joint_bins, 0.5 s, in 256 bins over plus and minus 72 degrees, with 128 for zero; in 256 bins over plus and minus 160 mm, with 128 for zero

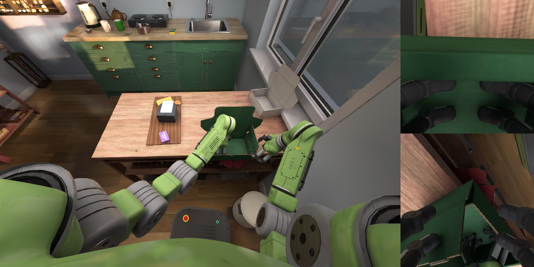R joints 22 -36 83 68 149 137 -40, 451 -261 908, 23 27 -94, -89 45 -9, 66, tips 19 -41 142, 18 41 143, -18 41 142, -18 -41 144. L joints -32 21 21 58 137 123 -4, 509 -75 780, 1 0 -100, 99 12 1, 22, tips 18 19 131, 18 -19 130, -18 -19 131, -18 19 131. Torso joints 686. Base. Camera 100 6 1522, 57 5 -82, 9 -100 0

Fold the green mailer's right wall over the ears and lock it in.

121 123 128 133 128 118 105 133 128 128 128 128 128 128 128 128 128 128 128 127 128 128 128 128 128 128 128 60 128 128 128 128 128 128 128 128 128 128 128 126 128 128 128 128
